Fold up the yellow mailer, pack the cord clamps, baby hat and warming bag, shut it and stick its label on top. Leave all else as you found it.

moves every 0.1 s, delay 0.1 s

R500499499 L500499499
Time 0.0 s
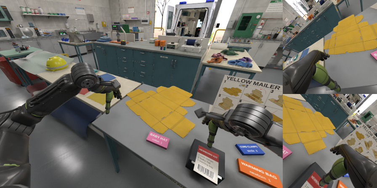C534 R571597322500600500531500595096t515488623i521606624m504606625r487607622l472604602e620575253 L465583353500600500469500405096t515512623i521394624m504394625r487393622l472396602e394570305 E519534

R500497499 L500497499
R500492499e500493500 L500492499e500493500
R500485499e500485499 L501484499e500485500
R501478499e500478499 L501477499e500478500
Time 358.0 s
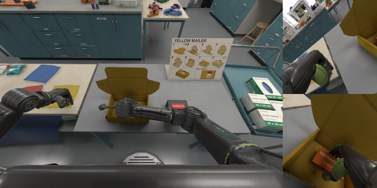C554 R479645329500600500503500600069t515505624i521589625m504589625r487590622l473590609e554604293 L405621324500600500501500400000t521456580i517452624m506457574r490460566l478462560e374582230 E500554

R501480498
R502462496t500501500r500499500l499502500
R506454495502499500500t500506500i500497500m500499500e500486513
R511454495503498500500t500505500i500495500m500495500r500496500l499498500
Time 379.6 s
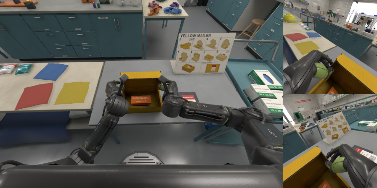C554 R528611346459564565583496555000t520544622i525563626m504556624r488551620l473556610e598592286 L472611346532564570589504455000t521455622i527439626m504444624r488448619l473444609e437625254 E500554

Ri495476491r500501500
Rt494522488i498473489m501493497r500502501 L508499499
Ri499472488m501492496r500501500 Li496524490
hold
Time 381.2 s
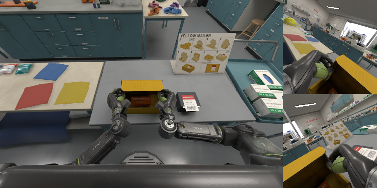C554 R527619338462542583582475551000t515544622i518562626m504557624r488551620l473556610e597604273 L473618338531540586588521458000t517455622i520439625m504443624r488448619l473444609e426626238 E500554

R495513489510498499500t495522488i502475489m501494498 L503513490511504503500t495477487i499525489m500507497
R494509493507497499500 L504509494507504502500i498522491
Ri501473488 Li494520492m500504498
Ri503472488 Li495523490
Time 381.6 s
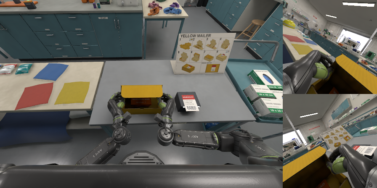C553 R527622335463533587582468547000t516543622i518561625m504557624r488550620l473556610e597607271 L473622335532531590587527460000t517455622i522439625m504444624r488448619l473444609e423625234 E500554

Ri502474489 Li498525489m501505498
Rt493523487i499476490m500496498
Li501526488m501507497
R494500498501497500500 L503502499500503500500
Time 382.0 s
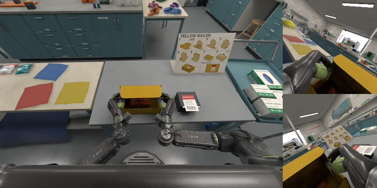C554 R527622335463533587582469547000t517544622i521561626m504556624r488550620l473556610e596607270 L473621335531531590587528460000t515455622i518439625m504442625r488448619l473444609e423625234 E500554

R494504496504498499500 L503507496503503501500
R494508494507498499500e496508491 L503511494507504503500i500523490m500507497
R494510493509498498500e495510488 L503512494508504504500
R495510493508498498500e494509489 L503512494507503503500i501526488
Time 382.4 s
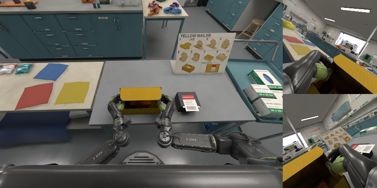C554 R527625334464526590582464544000t517544622i522561626m504555623r488550620l473556610e595610267 L472624334532524592586534461000t515455622i516439625m504442624r488448619l473444609e420624233 E500554

R495510495507499498500 L502512495506503503500i503527488
R495509497507499498500 L502513496505503504500
R496510497507499498500 L502512496505503504500t495477487i500523490
R496509497506499498500m500498500 L504510497505503504500
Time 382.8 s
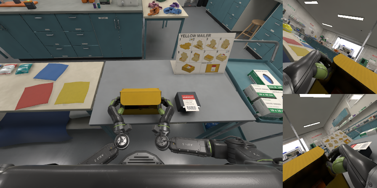C553 R528629332466517593582458538000t517544622i522561626m504555623r488551620l473556610e592613264 L472628332532516593584541464000t517455622i519439625m504444624r488448619l473444609e419624233 E500554

L503508498503502503500i500526489m500505498
R496505498 Li504527488
hold
Lt492478487i500523490
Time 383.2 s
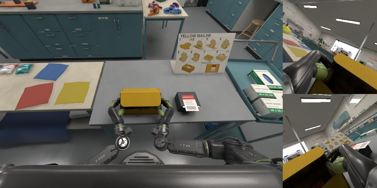C553 R527630332467514593582456536000t516543622i522561626m504555624r488551620l473556610e591613264 L472629332532514594583544466000t518454622i519439625m504444624r488448619l473444609e419624234 E500554

Lt496484492i501518493m501503499
L502504499498502501500t498495498i501505499m500501500
L501503499t501502500i502498500m500499500r500498500l500498500
L501502499498502501500t499503500i500498500m500498500r500497500l500497500
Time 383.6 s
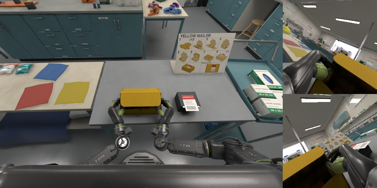C553 R527629332467514593582456536000t516544622i522561626m504555624r488551620l473556610e591613265 L472629332533515593582544464000t519455622i519437625m504443625r488448619l473444609e419623234 E500554

L500501498498501501500t499501500i501501500m500499500r500499500l500499500
L499500494t499502500i501500500m500498500r500498500l500498500
L499499488499500500500t499509501i501497499m500494500r500492501l500492500
Ri497475488r500501501 L498498480499499499500t498512502i501496499r500490502
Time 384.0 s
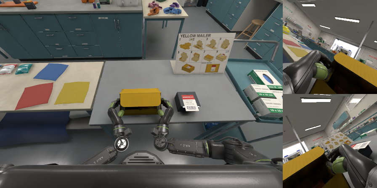C553 R527629332467514593582456536000t517544622i522561626m504554624r488551620l473556610e591613264 L472630329533517593582544463008t517459622i520433626m504440624r488443620l473439609e417623231 E500554

Ri497474488m500499499 L494497475500498498500t498513502i501494500m500493501r500489502l500492500
Ri497475489 L481496475t499512501i501495500m500493500r500491501l500492500
Ri497474487 L467494480499500500500t499510500i501496500m500493500r500492500l500492500
L460488494496502504500t499510500i500497500m500492500r500492500l500491500e456476494
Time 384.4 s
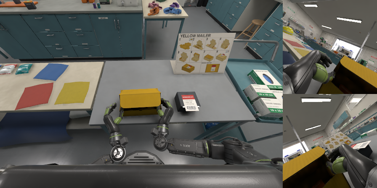C553 R527630332466514593582456537000t517544622i522561626m504554623r489551620l473556610e591613265 L464628319532517593583543464031t515475624i521427625m504430625r488431621l472428609e409618224 E500554

L460482508493504507500t500508500i500497500m500493500r500493500l500493500
L466477519490506510500t500508500i500495500m500493500r500492500l500493500
L474475523488508512500
L485476522488508512500
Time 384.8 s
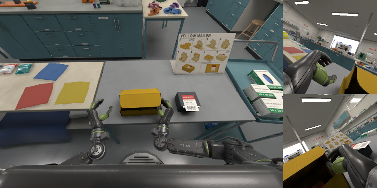C553 R527630332466515593582456536000t517544622i522561625m504554623r489551620l473556610e591613265 L450620325536535587573547451047t515484624i521422625m504422625r488421621l472419609e391606227 E500554

L494479519488507512500
L499481517487507513500
L501482516487508513500e482479530
L502483516487508512500
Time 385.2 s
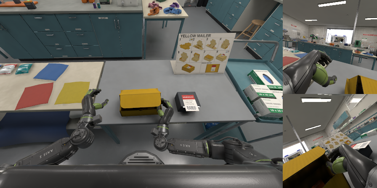C553 R527630332466515593582456536000t517544622i522561625m504554623r489551620l473556610e591613265 L448612332537556574558549435049t515485624i521421625m504421625r488420621l472419609e382597237 E500554

L502483516487508512500
L503483516487508513500
L503483516487508513500
L503484516487508513500
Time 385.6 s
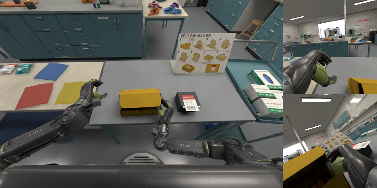C553 R527630332466515593582456536000t517544622i522561625m504554623r489551620l473556610e591613264 L448606338532575558541545420049t515485624i521421625m504421625r488420621l472419609e378590251 E500554

L505485514487508512500t500501500i500499500m500499500r500499500l500499500
L513486510488507512500
L523487505489507511500t500503500i500497500m500497500r500498500l500497500
L536490498490507510500
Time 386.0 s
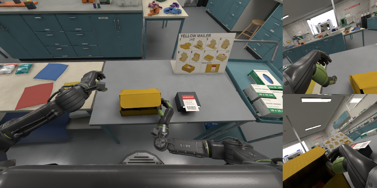C553 R527630332467515593582456536000t517544622i522561625m504554623r489551620l473556610e591613264 L453600343523588541525535410051t515486624i521420625m504420625r488419621l472417609e383588267 E500554

L546492492490506510500t500504500i500497500m500496500r500497500l500497500e542511553
Ri498474488r499502501 L552493489491506509500i500498500e551508554
L553494488492505509500t500503500i500497500m500497500r500497500l500497500e556505550
Ri498473487 L551497487492505509500e558502543
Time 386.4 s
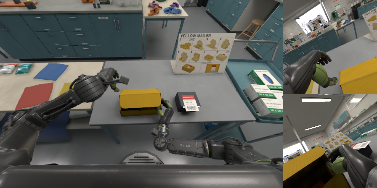C554 R527630331466515593582456537000t516544622i520560625m504555623r488552620l473556610e591613264 L474598338513595527513525404059t515490624i521416625m504416625r488416621l472413609e403592289 E500554

L548501488492505508500r500498500e554500534
L542508488492504507500e546501523
Ri499474488m500499500 L536513489493504506500
L532515490494504505500
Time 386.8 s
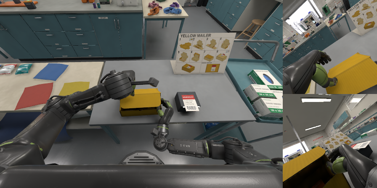C554 R527630331466514593582456537000t516544622i520560625m504555623r488552620l473556610e591613264 L492601333504599515505515401061t515491624i521415625m504415625r488414621l472412609e423592300 E500554

Rt495523487i499473487 L528515491495503505500
L517509495
hold
L499499499
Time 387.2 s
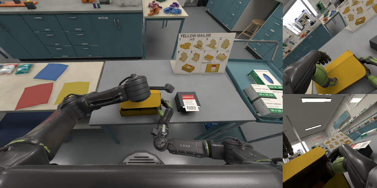C554 R526630331466514593582456537000t515544622i520560625m504555624r488552620l473556610e591613264 L500605331499599511501511401061t515491624i521415625m504415625r488414621l472412609e432593301 E500554

hold
L499501499499500500500
L500509499498499500500
R499503499t496517492i500480492 L501516498496498500500t500501500i500499500
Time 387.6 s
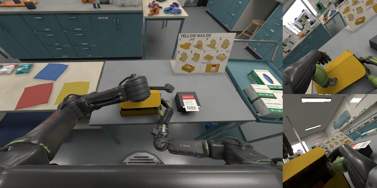C554 R527630331466514593582456537000t515544622i520560625m504555624r488552620l473556610e591613264 L500607331499600509502509400061t515491624i521415625m504415625r488414621l472412609e432594301 E500554

R501502500498497498500t499505498i500494498m500499500r500501500 L501520497496498500500
R502501502497496498500t500499500i499501500m500501500l500501500 L501518497496498500500
R503499502497496499500t498498500i499503500m500503500r500503500l500503500 L500510498
R503497501497496500500t498500499i500501500m500502500r500501500l500501500
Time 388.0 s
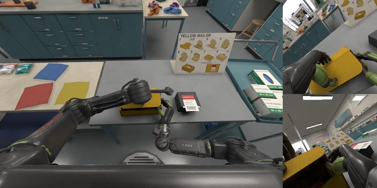C554 R527630332463518591580456541003t518541623i520562625m504556624r488553620l473558610e594612264 L500614329499600504505504400062t515492624i521414625m504415625r488414621l472412609e432597298 E500554

R503495496498497500500t498499499i500502500m500503500r500502500l500503500 L499500499
R503495489498499501500t498494500i500504500m500506501r500508501l500507500 Lm500499501
R504496481t498490501i500502500m500507501r500510501 Lt500500501
R508496475500501501500t498486501i500504500m500509501r499511501l500508500e508498490 L499500498502500500500t500497500i500501500m501500500r500501500l500502500
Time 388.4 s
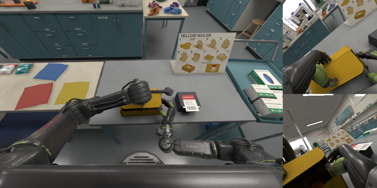C554 R529628328461521590579459544015t516534623i521565625m504562624r488561621l473564610e597610261 L500614329499600504505504400064t515493624i521414625m504414626r488414621l472412609e432597298 E500554

R520496475500501501500t499488501i500505500m500508501r499509501l500508500e518491488 L499502498508499500500t500492500i500504500m500502499r500505500l500504500
R532496479500501500500t500492501i500506500m500507501r499508501l499508500e527483486 L499505499514499500500t500491500m500503500r500506500l500505500
R534497484499499495500 L500506499518500500500t500492500i500505500l500504500
R529497489498498490500 L500507498518500501500t500493500m500503500r500503500l500503500
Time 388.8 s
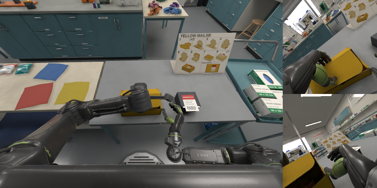C554 R540627319461522590579457544034t515522624i521571625m504571626r487571622l472573610e607604256 L500616330499598522505522403055t515487624i521417625m504416625r488419621l472418610e429598297 E500554

R523498494497498487500m500501500 L499507499517500501500t501494500i500504500m500503500r500503500l500503500e494502497
R519498497496498484500 L499507499516500500500t501494500i500505500m500503500r500501500l500503500e494501498
R516498498496497483500 L499505500515500500500i500505500m500503500r500501500l500503500
R515499498496497483500 L499505500514500500500t501494499i500505500m500503500r500502500l500503500
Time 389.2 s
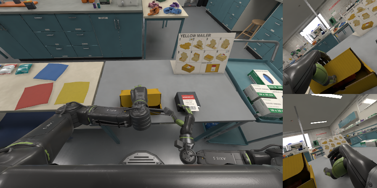C554 R549627317464535587566444550035t515522624i521572625m504572626r487572622l472574610e616594254 L500618330498590544504544411048t515483624i521420625m504419625r488421621l472421610e427599296 E500554

R516499498496497483500 L499505501514500500500i500505500m500503500r500501500
R516498498496497483500 L499506501514500501500t501495500i500505500m500503500l500502500e498509491
R516498497496497483500 L499507500513500501500t501495500i500505500m500503500r500501500l500502500e499514486
R516499497496497484500 L499509498511499500500m500503500l500502500e499516483
